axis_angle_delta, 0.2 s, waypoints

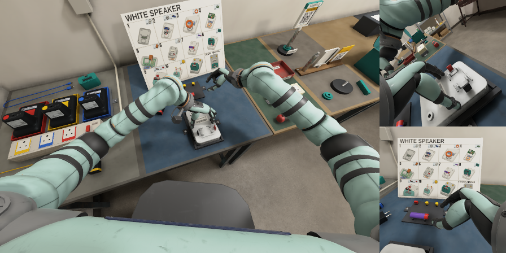R 560 -39 101, -10 69 -72, 99 15 0, 19, tips 13 17 104, 13 62 106, 5 36 62. L 410 -22 48, -18 -11 -98, -34 94 -4, 69, tips 14 4 105, 18 -78 107, 4 -77 104. Base. Head 4 54. Camera 131 5 539, 47 4 -88, 7 -100 -1

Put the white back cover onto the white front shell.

right position: 0.1 0.0 0.0; gripper: 2.0; thumb: 0.0 0.1 0.0; index: 0.0 0.0 0.0; middle: 0.0 0.0 0.0
left position: 0.0 -0.2 0.0; rotation: -0.42 0.88 0.22 0.3; gripper: 5.4; thumb: -0.2 -0.6 0.1; index: 0.0 -0.2 0.0; middle: -0.1 -0.6 0.1
